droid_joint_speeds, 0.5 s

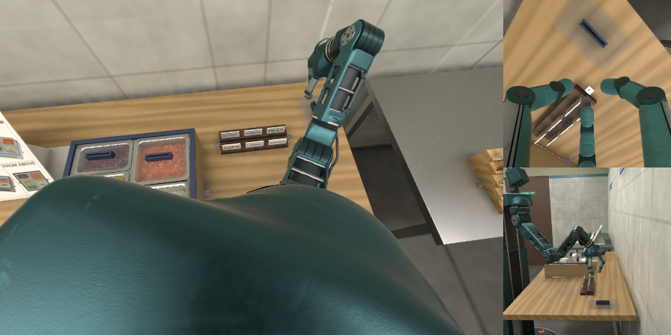R joints -4 45 88 29 -96 148, 625 101 188, 8 5 -100, -65 -75 -9, 38, tips 0 -28 153, 24 14 152, -23 13 152. Torso joints 644. Base. Camera 83 29 716, 35 20 -91, 49 -87 0

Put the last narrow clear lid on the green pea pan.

[0.01, 0.00, -0.01, 0.01, 0.00, -0.01, 0.74, 0.000, 0.000, 0.000, 0.000, 0.000, 0.000, 0.000, 0.000, 0.000, 0.000, 0.075, 0.006, 0.316]
